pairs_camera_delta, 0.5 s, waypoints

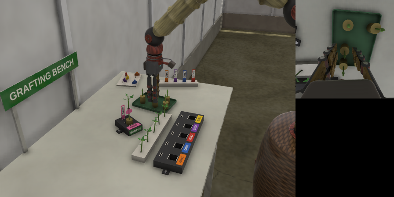R 33 -13 1295, 2 88 48, 37 -45 81, 41. Base. Camera 669, -1 -88 -48

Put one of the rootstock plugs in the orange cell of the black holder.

position x=+1 y=+18 z=+10 rotation rx=+0.1 ry=-0.1 rz=+0.2 grip=-4
